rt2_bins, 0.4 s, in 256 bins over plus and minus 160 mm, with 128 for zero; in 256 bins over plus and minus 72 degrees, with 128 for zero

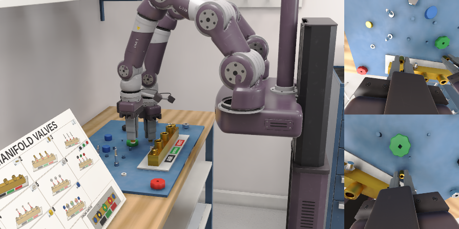R 419 -81 38, 0 0 -100, 73 -69 -1, 15. L 424 100 105, 1 0 -100, -3 -100 0, 14. Base. Camera -32 1356 590, 23 -93 -30, -97 -24 -2

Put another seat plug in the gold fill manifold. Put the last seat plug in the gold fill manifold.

0 128 128 128 128 128 128 228 76 110 138 128 128 128 227 128 128 128
